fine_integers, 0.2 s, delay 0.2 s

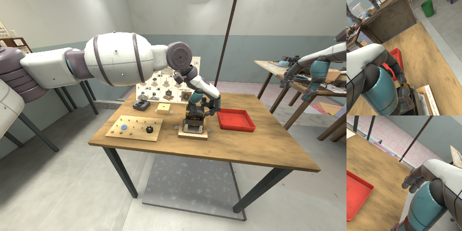R 726 -449 220, -1 0 -100, 100 -5 -1, 90, tips 22 3 153, 34 113 155, 9 113 154. L 667 -92 119, 0 0 -100, -9 100 0, 0, tips 27 -43 133, 29 -71 136, 9 -55 79. Base. Head 4 38. Camera 264 6 420, 79 6 -61, 7 -100 0
72613,-44897,21981,-22752,-21596,107,8976,2159,288,15325,3389,11316,15473,942,11293,15433,66684,-9157,11927,1363,-31369,-36,0,2701,-4344,13276,2905,-7106,13619,879,-5546,7892,0,0,0,745,6608

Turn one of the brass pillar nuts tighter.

72657,-44896,21944,-22750,-21593,111,9021,2165,252,15323,3385,11354,15470,938,11314,15435,66676,-9217,11873,-1239,-31376,-39,0,2639,-5911,12395,3111,-5351,12607,878,-5549,7882,-4,4,-1,739,6608
